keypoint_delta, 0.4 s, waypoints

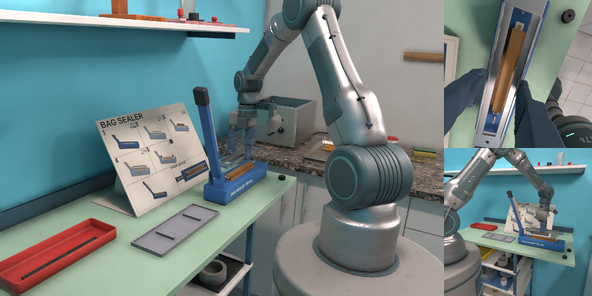R 100 389 1192, 4 100 -2, 86 -4 -51, 47. Base. Camera 514, 1 30 96, 100 -4 0

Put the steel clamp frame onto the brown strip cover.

R499514501509500494498498500 B500500500
